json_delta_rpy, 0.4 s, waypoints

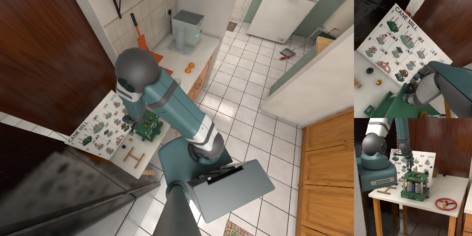R 395 327 185, 0 0 -100, 74 67 0, 19, tips 14 23 125, 17 71 125, 7 43 74. Base. Camera -2 151 929, 41 -15 -90, -35 -94 0

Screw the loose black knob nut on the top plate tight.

{"arm": {"position": {"x": 0.1, "y": -0.2, "z": 0.0}, "rotation": {"roll": -0.1, "pitch": 0.0, "yaw": -0.1}, "grip": 0.02, "thumb": {"thumb_x": -13.3, "thumb_y": 13.6, "thumb_z": -0.2}, "index": {"index_x": 13.2, "index_y": -12.8, "index_z": -1.3}, "middle": {"middle_x": 0.0, "middle_y": 0.0, "middle_z": -0.4}}, "base": {"forward": -0.6, "left": 0.0, "turn_left": 0.0}}
